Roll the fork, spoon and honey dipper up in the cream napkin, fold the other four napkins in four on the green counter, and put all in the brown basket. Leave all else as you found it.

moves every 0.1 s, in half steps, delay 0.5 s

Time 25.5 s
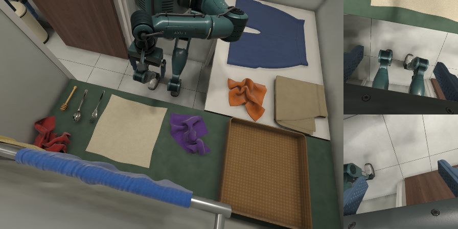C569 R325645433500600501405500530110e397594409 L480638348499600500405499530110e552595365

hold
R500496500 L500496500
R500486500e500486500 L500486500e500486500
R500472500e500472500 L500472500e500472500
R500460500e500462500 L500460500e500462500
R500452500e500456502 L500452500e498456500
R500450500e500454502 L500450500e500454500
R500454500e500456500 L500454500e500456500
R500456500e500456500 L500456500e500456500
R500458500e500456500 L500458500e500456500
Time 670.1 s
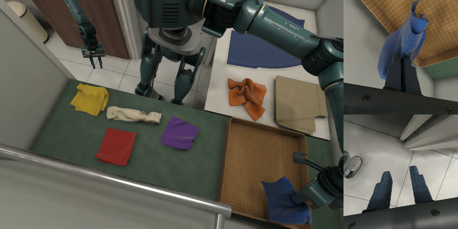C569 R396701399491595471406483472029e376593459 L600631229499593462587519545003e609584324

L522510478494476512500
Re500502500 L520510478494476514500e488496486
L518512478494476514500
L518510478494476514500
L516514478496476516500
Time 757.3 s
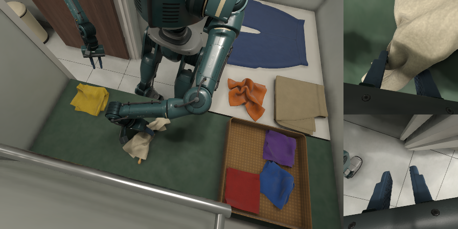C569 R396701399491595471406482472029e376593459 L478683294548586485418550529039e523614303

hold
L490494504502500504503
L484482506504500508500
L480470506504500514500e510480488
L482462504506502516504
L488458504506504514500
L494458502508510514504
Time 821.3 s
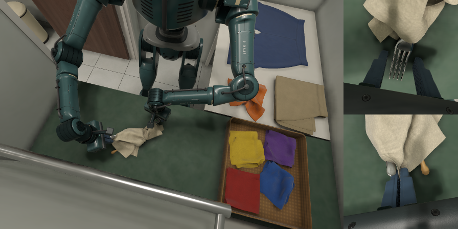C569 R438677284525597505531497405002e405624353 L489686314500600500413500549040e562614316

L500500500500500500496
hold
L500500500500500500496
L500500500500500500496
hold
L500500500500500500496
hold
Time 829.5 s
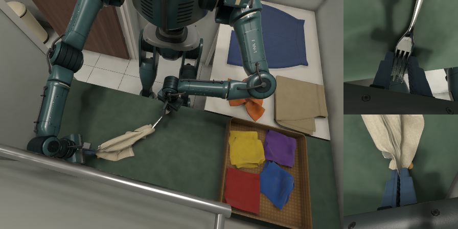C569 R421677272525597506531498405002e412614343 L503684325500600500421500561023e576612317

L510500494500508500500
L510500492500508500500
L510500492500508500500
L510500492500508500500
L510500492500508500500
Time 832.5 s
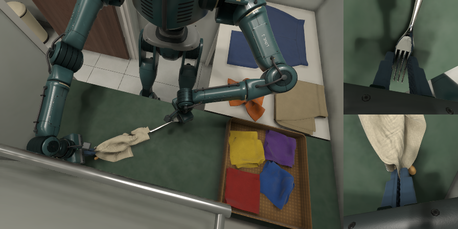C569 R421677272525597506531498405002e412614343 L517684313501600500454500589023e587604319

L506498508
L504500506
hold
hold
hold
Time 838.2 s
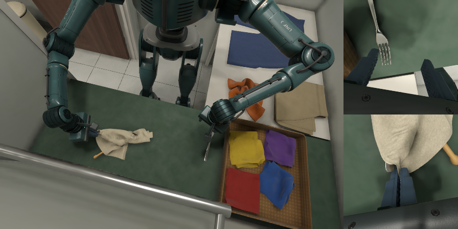C569 R419680292517599498509497400002e393626366 L542667299504600508426498567073e605593327

L408490493496524504507e428496467
L404492491496522504500e418498469
L400492491496522504504
L404494493496522502500
L414498493498518502500
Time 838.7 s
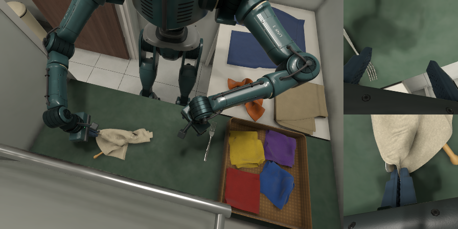C569 R419680292517599498509497400002e393626366 L521662297503600504442498582086e589593317

L434500495498514502500
L454500496498510502500
L476498498
L494500500500500502503
hold
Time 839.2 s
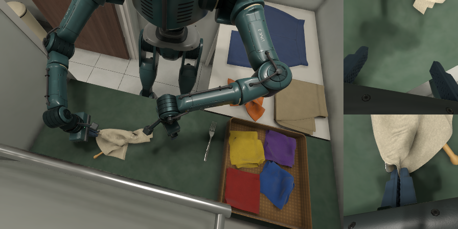C569 R419680292517599498509497400002e393626366 L495661295501600501460500592097e567594311

L500500500500500500500
hold
hold
hold
L486502496498504500500
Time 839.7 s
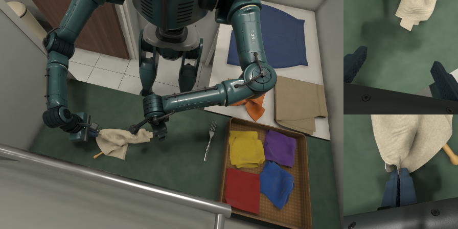C569 R419680292517599498509497400002e393626366 L489661294500600500464500593100e562595310

L470504494496508502500
L450508492496512502500
L438510489496514504503e444504503
L428510489494516504500e432500505
L430510489492516502500
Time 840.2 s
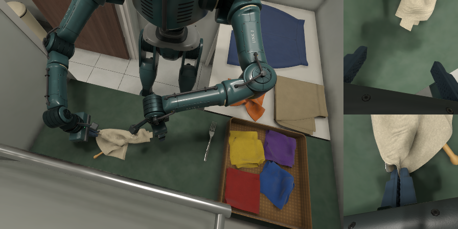C569 R419680292517599498509497400002e393626366 L488661294500600500465500594100e560595310

L430510489492516504500
L434510489494516504500
L438508491494514504500
L446506493494512502500
L458504494496510502500
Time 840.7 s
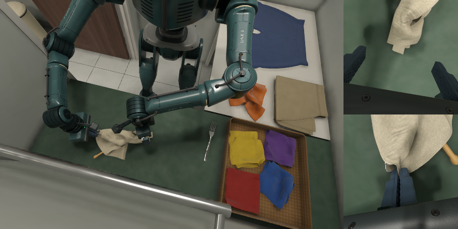C569 R419680292517599498509497400002e393626366 L471663291497600495478504597103e545596311

L472502494498506502500
L486502496
hold
hold
hold
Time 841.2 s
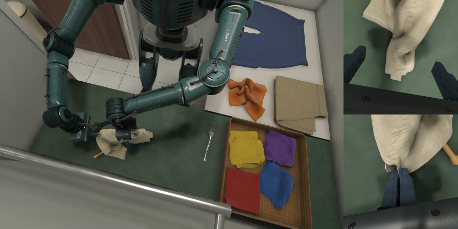C569 R419680292517599498509497400002e393626366 L456665289494599491490508599103e530598316

R500506500
R498510502
R498512502
R498512500500500500512
R498508500
R498502500500502500518
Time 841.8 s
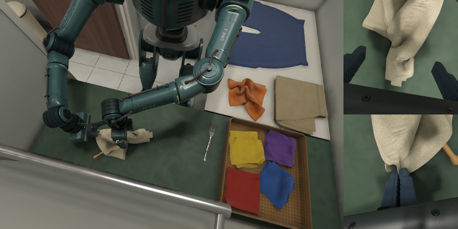C569 R419680292517599498509497400002e393626366 L454666288494599491491509599103e528598316

R496500500
R498500500500500500500
hold
R500500500 L500500500500502500500
hold
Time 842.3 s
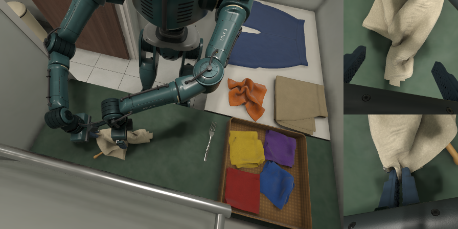C569 R418683292517599498509497400016e393627366 L454666288494599491491509599103e528598316

hold
R496486500 L510502504500496500497
R492470500500500500504 L520504506502494498488
R490458500 L532506508504492496500
R490458498500498500500 L536506512504490494494
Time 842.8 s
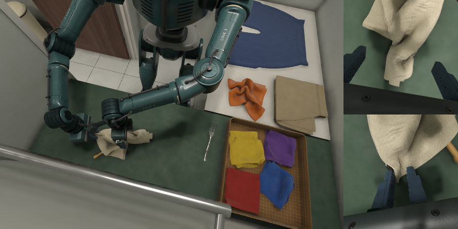C569 R418683292517599498508497400020e393627366 L454666288494599491491509599103e528598316

R492470492496492506500 L538508512504490494500e528494490
R498486486492486514505e496486490 L534508510504492498494
R502494478490484518500 L530510508504494500500
R506496474490482518500 L528510508504496498495
R510498470490482520500 L526512508502496498500
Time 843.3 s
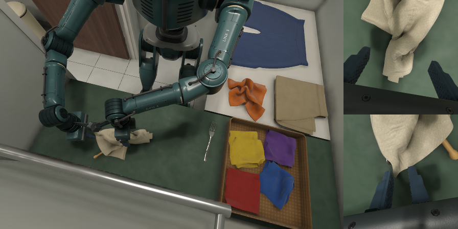C569 R416676292517599498509497400024e391624366 L459666290496600492487507599087e533599315

R512500468490482520505 L526512508502494500495
R512498466490482518500 L528512506502494500500
R514500466492480518500 L530514508504496500495
R514508466498480516500 L532516510504496498500
R514516468504478516500 L534518512504496498497
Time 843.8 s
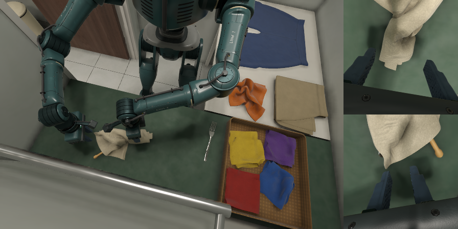C569 R416673287504600492523491403029e393621362 L468669292499600495481505598075e541599313

R514520468506480514500 L532518514504496498500
R514524472506482512500 L528516512
R510520478504486508500 L522512508502498500500
R506514484502490506500 L516510506502498500500
R502506492
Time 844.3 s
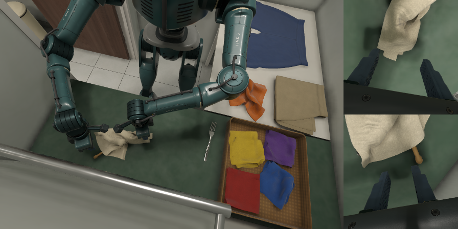C569 R420674277490599486542492410034e400620354 L476673294499600497476502597062e548601312

L502502502500500500497
L500500500500500500497
hold
hold
hold
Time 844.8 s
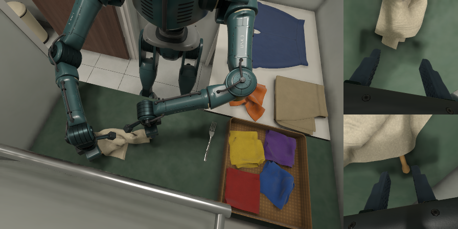C569 R423679271483598489555500416034e407619348 L482676297500600500474500597062e553603312

R500506498 L500506492500506500500
R498512494502498498497 L500512484500512500491
R498516492502496498500 L500518478500518500500
R498518490502496498496 L500522476500522500495
R500520494502496498500 L500522482500522500500
R500516496 L500518490500518500500
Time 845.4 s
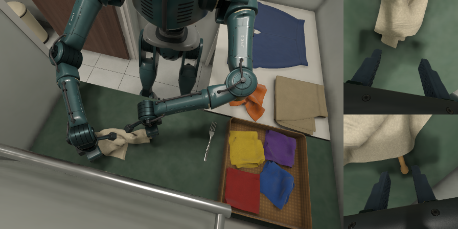C569 R423679271483598489554500416034e407619348 L482677297500600500474500597059e553603312

R498516498500498498500 L498516496
R500514498 L498514498
R500512498 L500512500
R500510498 L500510500500500500500
R500506500
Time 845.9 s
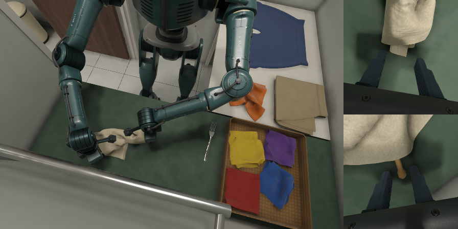C569 R422684269485598490557500418030e411620346 L482682292500600500492500600045e551605313

R500504500 L498502500
L500502500
hold
L500500500
hold
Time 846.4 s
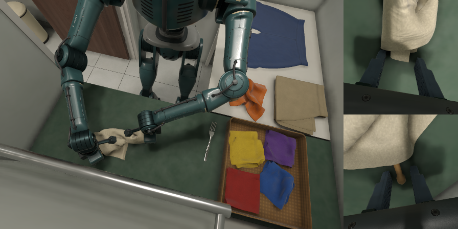C569 R422687269486598490558500418030e412621346 L482685291500600500495500600045e550607313

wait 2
R500500500500500500496
hold
R500500500500500500496
hold
R500500500500500500496
hold
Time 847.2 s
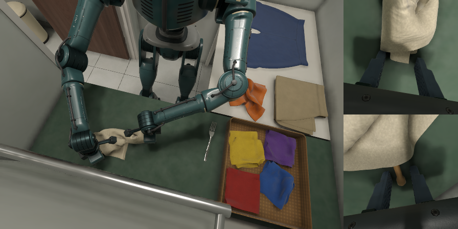C569 R422687269486598490558500418029e412621346 L481685291500600500494500600045e550607313

R500500500500500500496
hold
R500500500500500500496
hold
R500500500500500500496
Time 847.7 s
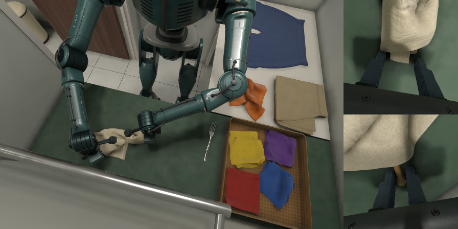C569 R422687269486598490558500418018e412621346 L481685291500600500494500600045e550607313

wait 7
L500502500
L500504500
L500506500
L500506500
L500506500
L500506500
L500506500
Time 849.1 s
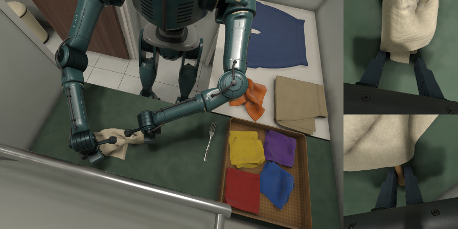C569 R422687269486598490558500418013e412621346 L481686291500600500494500600045e550607314

L500506500
L500500500
hold
hold
hold
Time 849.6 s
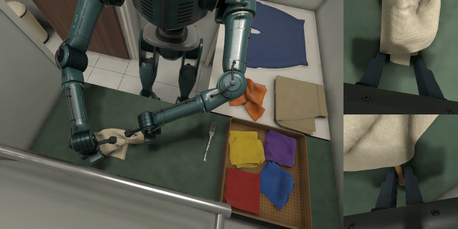C569 R422687269486598490558500418013e412621346 L481687291500600500494500600045e549608314

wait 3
L500502500
L500502500500500500493
hold
hold
L500504502
L500504502500500500495
hold
L500502500502500498492
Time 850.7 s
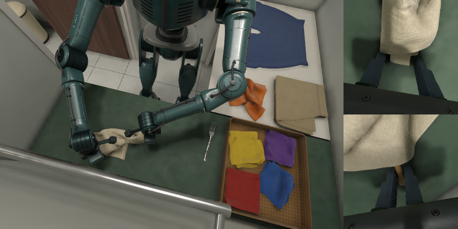C569 R422687269486598490558500418013e412621346 L481687291500600500494500600039e549608314

hold
L500504502500500500500
hold
L500504502500502500496
L500502502
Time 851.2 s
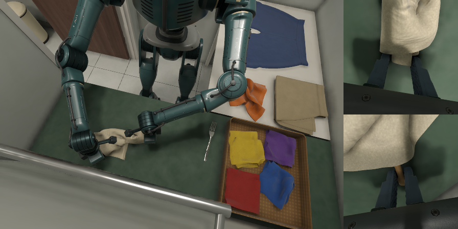C569 R422687269486598490558500418013e412621346 L481687291500600500494500600029e549608314

hold
hold
L500504500500500500494
hold
L500502500
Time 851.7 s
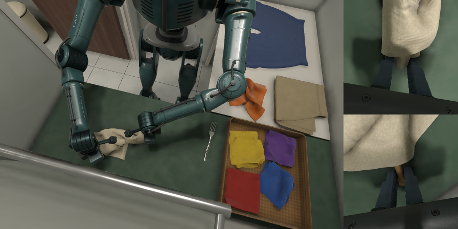C569 R422687269486598490558500418013e412621346 L481687291500600500495500600021e549608314

hold
L500504500500500500495
hold
L500502500
hold
L500502500500500500495
